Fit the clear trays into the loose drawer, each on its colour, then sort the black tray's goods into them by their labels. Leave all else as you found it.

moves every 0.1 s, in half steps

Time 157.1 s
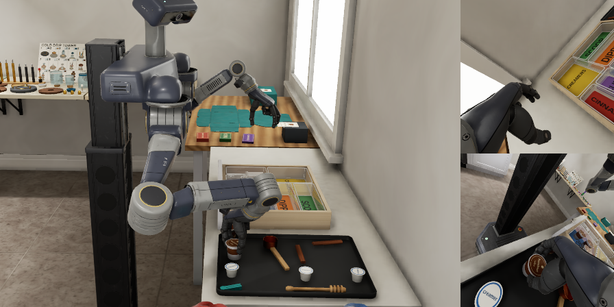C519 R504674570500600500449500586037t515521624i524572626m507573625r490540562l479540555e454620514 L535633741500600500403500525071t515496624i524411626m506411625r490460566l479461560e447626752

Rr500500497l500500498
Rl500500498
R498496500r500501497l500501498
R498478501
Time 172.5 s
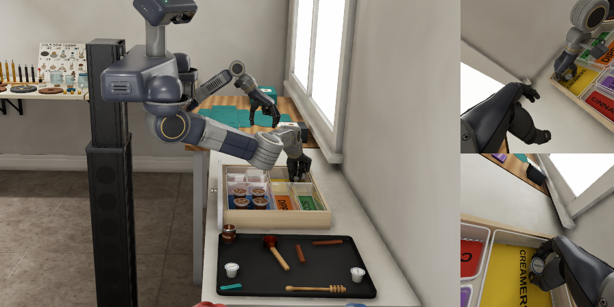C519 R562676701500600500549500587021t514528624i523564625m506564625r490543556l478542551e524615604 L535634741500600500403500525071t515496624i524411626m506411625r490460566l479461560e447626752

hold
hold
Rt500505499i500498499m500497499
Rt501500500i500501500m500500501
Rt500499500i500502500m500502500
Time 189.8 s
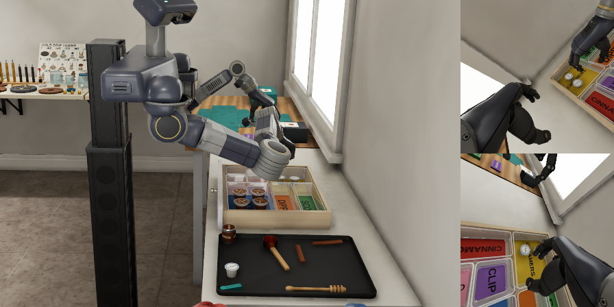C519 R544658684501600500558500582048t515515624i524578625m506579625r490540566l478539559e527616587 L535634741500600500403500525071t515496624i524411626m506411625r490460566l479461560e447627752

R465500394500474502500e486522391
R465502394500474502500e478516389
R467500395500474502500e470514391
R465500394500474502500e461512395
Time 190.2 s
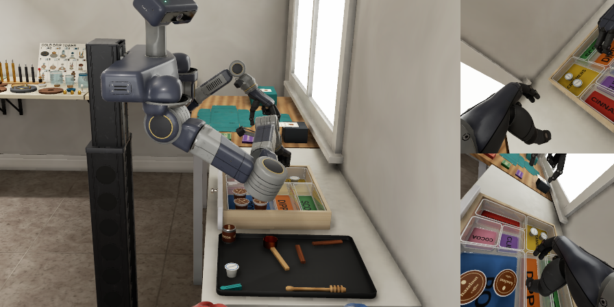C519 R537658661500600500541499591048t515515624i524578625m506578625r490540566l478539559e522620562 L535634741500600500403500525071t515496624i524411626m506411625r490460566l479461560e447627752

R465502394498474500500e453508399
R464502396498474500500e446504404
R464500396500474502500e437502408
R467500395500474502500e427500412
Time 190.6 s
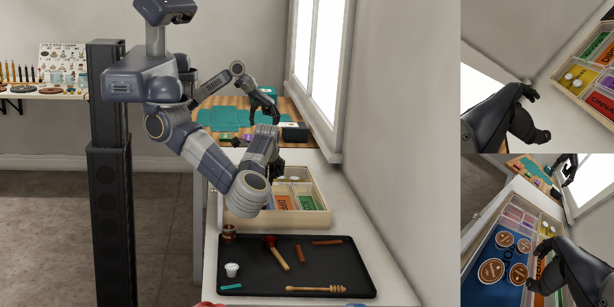C519 R529658638501600500523500597048t515515624i524578625m506578625r490540566l478539559e509622540 L535634741500600500403500525071t515496624i524411626m506411625r490460566l479461560e447627752

R467500395500474502500e422496418
R467500395500474502500e415494427
R467500395500474502500e411494436
R464502396500474502500e410494446
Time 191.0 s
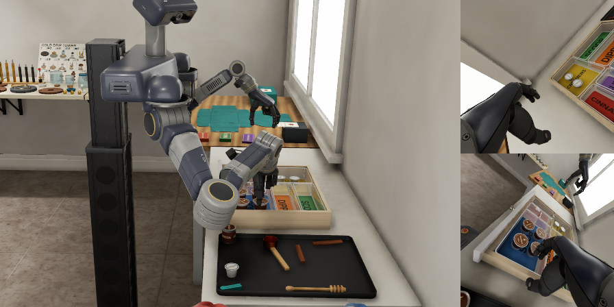C519 R522658615500600500503500600048t515515624i524578625m506578625r490540566l478539559e490621524 L535633741500600500403500525071t515496624i524411626m506411625r490460566l479461560e447626752

R467502395500476502500e410492455
R467500395500476500500e412490465
R467500395500474500500e416486473
R467500395498474501500
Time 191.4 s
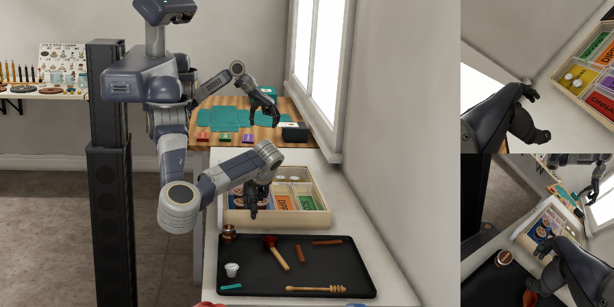C519 R515658592501600501484499599048t515515624i524578625m506578625r490540566l478539559e470619515 L535633741500600500403500525071t515496624i524411626m506411625r490460566l479461560e447626752

R467502395498474501500
R467502395500474502500
R467500395500474502500e443476490
R469500395500474502500e451472490
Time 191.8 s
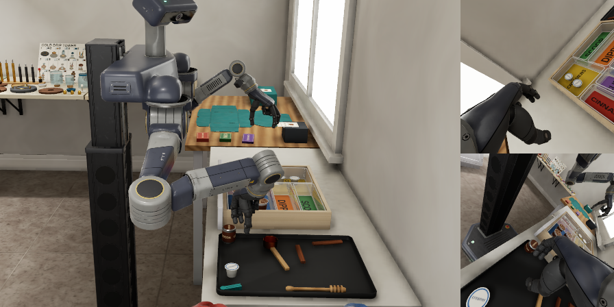C519 R508658569500600500465500594048t515515624i524578625m506578625r490540566l478539559e454615512 L535633741500600500403500525071t515496624i524411626m506411625r490460566l479461560e447626752

R469502395500474502500e457470491
R469504395500474500500e462444486
R472516415498480500500e475432485
R483532446498488501500e490460491
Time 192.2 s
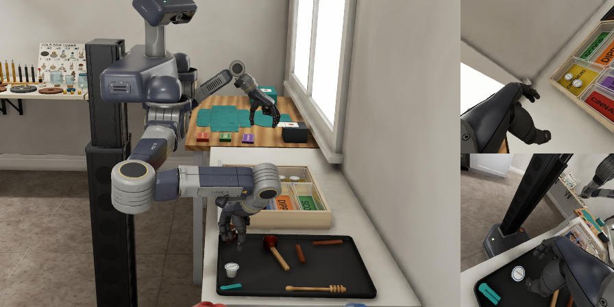C519 R502660549500600500450500587048t515515624i524578625m506578625r490540566l478539559e446605510 L535633741500600500403500525071t515496624i524411626m506411625r490460566l479461560e447626752

R492532475e500492498
R498518491500498500500
hold
hold
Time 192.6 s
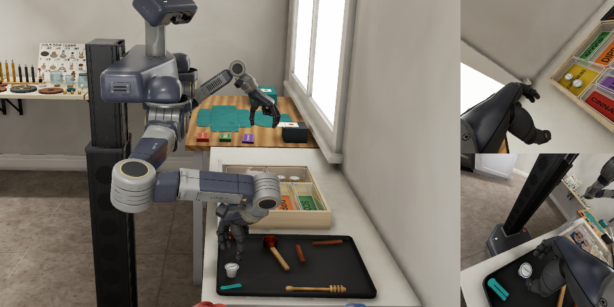C519 R501664547500600501449499586048t515515624i524578625m506578625r490540566l478539559e446604510 L535633741500600500403500525071t515496624i524411626m506411625r490460566l479461560e447627752

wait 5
R498500501
hold
hold
hold
R500516502
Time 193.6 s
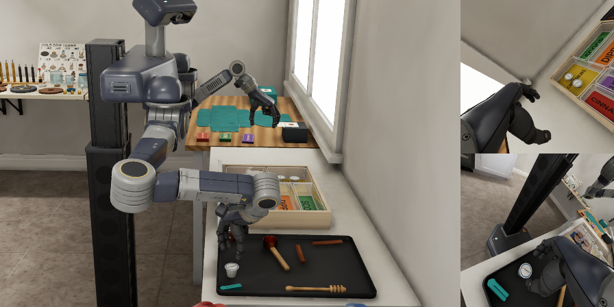C519 R501664547500600500449500586048t515515624i524578625m506578625r490540566l478539559e445604510 L535633741500600500403500525071t515496624i524411626m506411625r490460566l479461560e447627752

R500534500498500500500
R498546500
R498550500
R498542500e505514503
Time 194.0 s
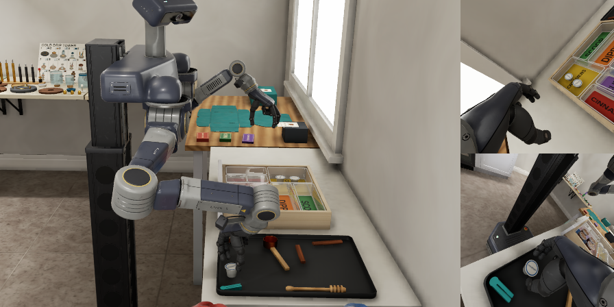C519 R501674548500600500449500586048t515515624i524578625m506578625r490540566l478539559e446609511 L535633741500600500403500525071t515496624i524411626m506411625r490460566l479461560e447627752

R498530500
R498516500
hold
hold
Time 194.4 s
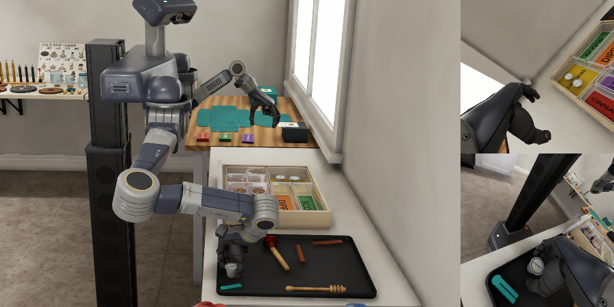C519 R501678547500600500449500586048t515515624i524578625m506578625r490540566l478539559e447610511 L535633741500600500403500525071t515496624i524411626m506411625r490460566l479461560e447626752

Rt500504500i500496500m500496500
Rt500512500i500488500m500488500
Rt500512500i500488500m500488500
Rt500510500i500488500m500488500
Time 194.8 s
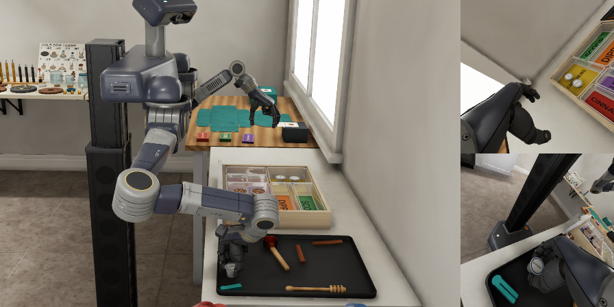C519 R501678547500600500449500586026t515526624i524567625m506567625r490540566l478539559e447610511 L535633741500600500403500525071t515496624i524411626m506411625r490460566l479461560e447627752

Rt500507500i500495500m500495500
Rt500499500i499500500m500499500
Rt500503499i499499499m500499499r500500499
Rt501508498i499496499m500496498r500500497l501500497
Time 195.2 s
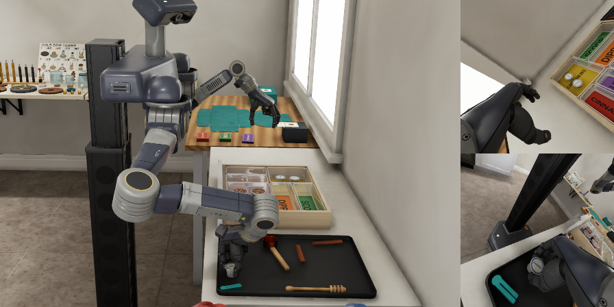C519 R501678547500600500449500586023t515527624i524565625m506565626r490540565l479539559e447610511 L535633741500600500403500525071t515496624i524411626m506411625r490460566l479461560e447627752

Rt501510497i499495498
Rm500496498r500500497
Rt500510498i499494499m500494498r500500497l501500498
Rl500500498
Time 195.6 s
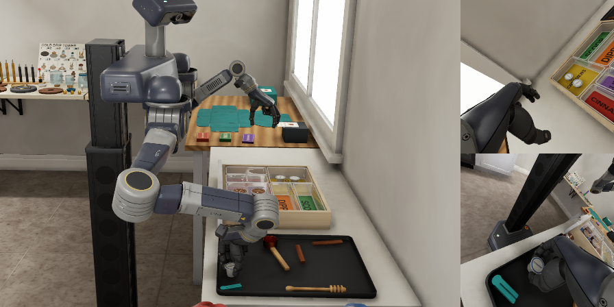C519 R501678547500600500449500586021t515528624i523564625m506564625r490540561l479539555e447610511 L535633741500600500403500525071t515496624i524411626m506411625r490460566l479461560e447627752

Rr500500497l500500498
R498496501l500500498
R500476502r500501497l500501498
R501452504500502500500
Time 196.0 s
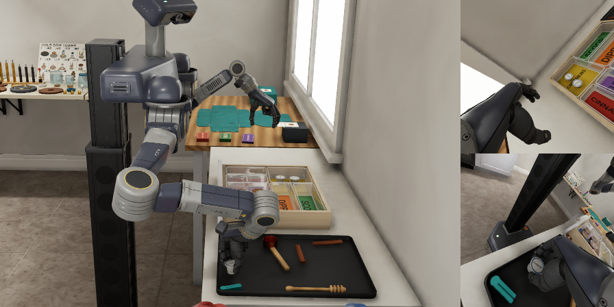C519 R502674548500600500449500586021t515528624i523564626m506564625r490540558l479540553e446610511 L535633741500600500403500525071t515496624i524411626m506411625r490460566l479461560e447627752

R507432520500508500500
R516422541500514500500r500501499l500501499e508474492
R526438567500522500500e524484494
R534464585500528500500e536500497
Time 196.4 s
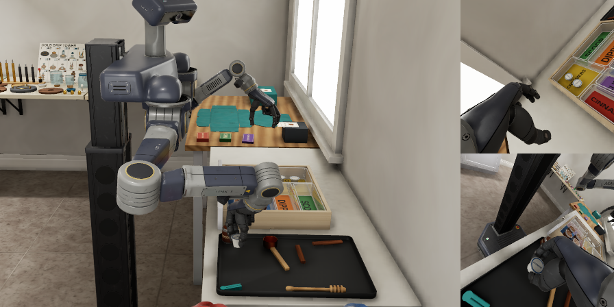C519 R506660559500600499461501592021t515528624i523564626m506564625r490541557l478541552e449605510 L535633741500600500403500525071t515496624i524411626m506411625r490460566l479461560e447626752

R538486594500530500500t501510497r499501499l500501499e544512499
R537496598502532500500e549516502
R537500598502532499500e554518505
R539500599500532498500e560518507
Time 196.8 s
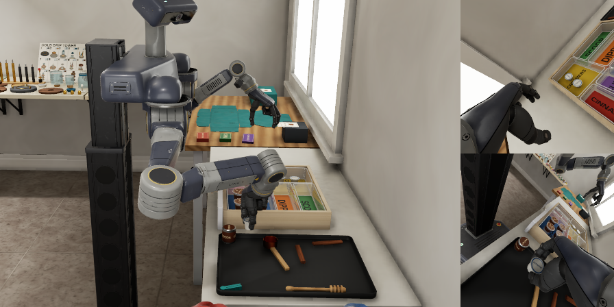C519 R515659580499600499484501599021t515528624i523564626m506564625r490542556l478542551e460608510 L535634741500600500403500525071t515496624i524411626m506411625r490460566l479461560e447627752

R539500599500532498500e569514511
R539500599500532498500e577508515
R539500599502532499500e581506521
R539500597502532499500
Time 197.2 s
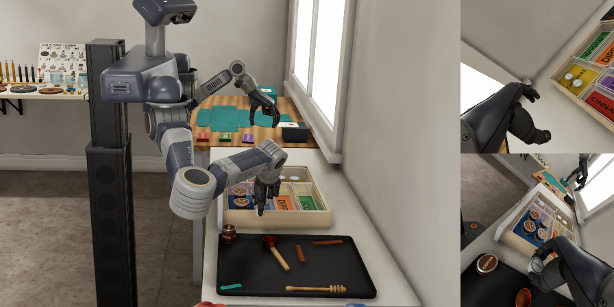C519 R524659602499600500508501600021t515528624i523564626m506564625r490542556l478542551e477609513 L535634741500600500403500525071t515496624i524411626m506411625r490460566l479461560e447627752

R539500597500532498500
R539500599500532498500
R539502599500532498500
R541502597500534498500
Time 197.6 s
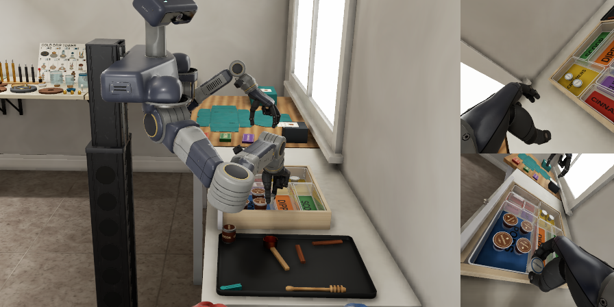C519 R533659624499600499532501595021t515528624i523564626m506564625r490542556l478542551e498610524 L535633741500600500403500525071t515496624i524411626m506411625r490460566l479461560e447627752

R541500597501534496500e586506577
R539500597501532496500e579506586
R539500597500532498500e572510597
R541500597500532498500e563510603
